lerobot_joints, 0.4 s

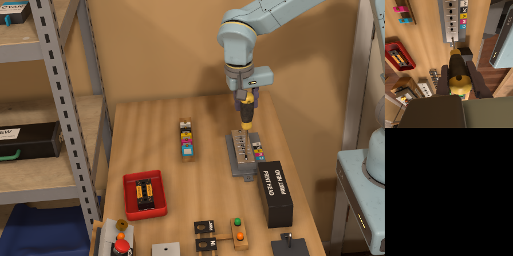R joints -9 11 -13 112 -16 68 58, 465 -20 1069, 0 -1 -100, -99 -14 0, 31. Torso joints 496. Base. Camera 592 1047 1755, -1 -82 -57, -100 5 -7
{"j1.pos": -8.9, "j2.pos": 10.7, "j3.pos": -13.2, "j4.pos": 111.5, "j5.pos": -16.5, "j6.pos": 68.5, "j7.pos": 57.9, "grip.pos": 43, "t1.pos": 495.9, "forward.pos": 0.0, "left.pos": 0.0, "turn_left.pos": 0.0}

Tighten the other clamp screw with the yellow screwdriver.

{"j1.pos": -10.6, "j2.pos": 11.2, "j3.pos": -16.0, "j4.pos": 111.5, "j5.pos": -15.5, "j6.pos": 68.2, "j7.pos": 76.8, "grip.pos": 30, "t1.pos": 495.6, "forward.pos": 0.0, "left.pos": 0.1, "turn_left.pos": 0.0}
